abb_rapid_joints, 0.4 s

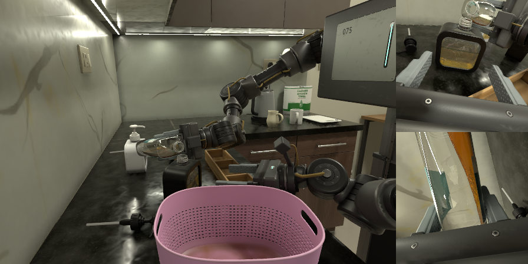R joints 61 18 -110 86 54 -47 -21, 694 -51 128, 97 24 -7, -12 19 -97, 54. L joints 54 35 -120 114 65 -32 -141, 526 93 90, 85 -51 -14, -52 -86 0, 90. Torso joints 800. Camera 651 585 331, -11 -96 -25, -99 12 -3
T_ROB_R: MoveAbsJ [61.2,18.2,-109.6,85.6,54.0,-47.4,-20.7], vmax, fine, tool0;
T_ROB_R: g_MoveTo 53.7;
T_ROB_L: MoveAbsJ [53.8,34.8,-120.2,114.1,65.0,-32.0,-141.3], vmax, fine, tool0;
T_ROB_L: g_MoveTo 90.3;
Set_torso [800.1];

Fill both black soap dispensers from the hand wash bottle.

T_ROB_R: MoveAbsJ [61.2,18.2,-109.7,85.6,54.2,-47.3,-20.9], vmax, fine, tool0;
T_ROB_R: g_MoveTo 43.7;
T_ROB_L: MoveAbsJ [53.8,34.8,-120.2,114.1,65.1,-32.0,-141.4], vmax, fine, tool0;
